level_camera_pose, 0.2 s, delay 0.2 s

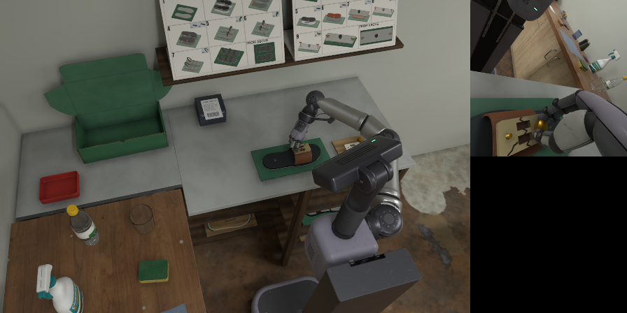R 267 1179 932, 0 100 0, -61 0 -79, 10, tips 12 28 104, 20 50 106, 5 51 105, -8 37 47. Base. Camera 1274, 1 80 60, 100 -2 0
R567795483500600500439500421010t500500500i500500500m500500500r500500500 B500500500

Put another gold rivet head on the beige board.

R566794483500600500477500403000t501509497i499494498m500494498
